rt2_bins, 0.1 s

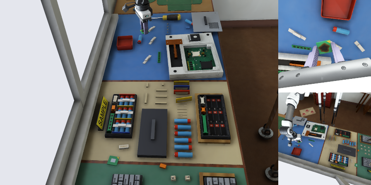R 915 -73 868, -1 0 -100, 48 -88 0, 36. Base. Camera 664 1211 1679, 17 -70 -69, -98 -16 -8

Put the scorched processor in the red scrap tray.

0 128 128 128 128 128 128 194 134 142 124
